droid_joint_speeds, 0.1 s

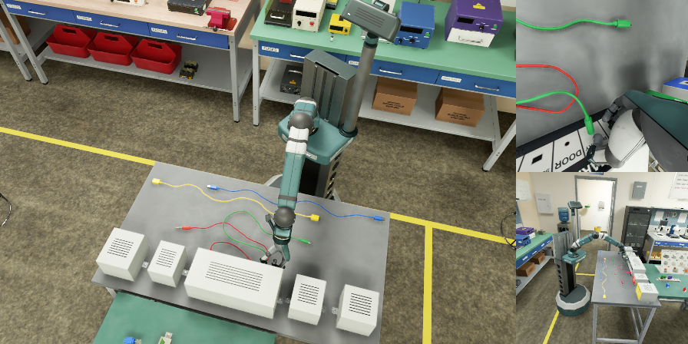R joints -31 50 67 35 -115, 700 347 915, 79 -15 -59, -40 60 -69, 15, tips 17 26 107, 17 68 108, 6 44 74. Torso joints 581. Base. Camera 1216 769 2369, -45 -41 -79, -68 73 0

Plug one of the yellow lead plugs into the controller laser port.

[-0.05, -0.23, 0.24, -0.02, -0.01, 0.84, 0.000, 0.000, 0.000, 0.000, 0.000, 0.000, 0.000, 0.000, 0.000, 0.000, 0.000, 0.000, 0.00]
